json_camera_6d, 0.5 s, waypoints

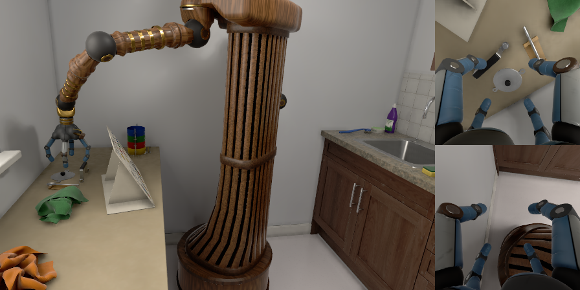R 220 198 2084, 50 77 39, -35 60 -72, 126, tips 0 -73 179, 73 0 179, 0 73 179, -73 0 179. L -729 65 1482, -11 94 33, 26 35 -90, 126, tips 0 73 178, 73 0 179, 1 -72 178, -73 0 178. Base. Camera 1447, 5 -95 -30
{"right": {"position": [0.220, 0.198, 2.084], "rotation": [0.789, -0.222, -0.573, -0.353, 0.599, -0.719], "gripper": 0.126, "thumb": [0.000, -0.073, 0.179], "index": [0.073, 0.000, 0.179], "middle": [0.000, 0.073, 0.179], "ring": [-0.073, 0.000, 0.179]}, "left": {"position": [-0.729, 0.065, 1.482], "rotation": [0.960, 0.014, 0.279, 0.258, 0.345, -0.902], "gripper": 0.126, "thumb": [0.000, 0.073, 0.178], "index": [0.073, 0.000, 0.179], "middle": [0.001, -0.072, 0.178], "ring": [-0.073, 0.000, 0.178]}, "base": [0.000, 0.000, 0.000]}

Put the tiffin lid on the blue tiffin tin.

{"right": {"position": [0.220, 0.198, 2.084], "rotation": [0.789, -0.223, -0.572, -0.353, 0.599, -0.719], "gripper": 0.126, "thumb": [0.000, -0.073, 0.179], "index": [0.072, 0.000, 0.179], "middle": [0.000, 0.073, 0.179], "ring": [-0.073, 0.000, 0.179]}, "left": {"position": [-0.737, 0.069, 1.489], "rotation": [0.965, 0.018, 0.263, 0.241, 0.346, -0.907], "gripper": 0.108, "thumb": [0.000, 0.061, 0.178], "index": [0.062, 0.000, 0.179], "middle": [0.000, -0.060, 0.178], "ring": [-0.061, 0.000, 0.178]}, "base": [0.000, 0.000, 0.000]}
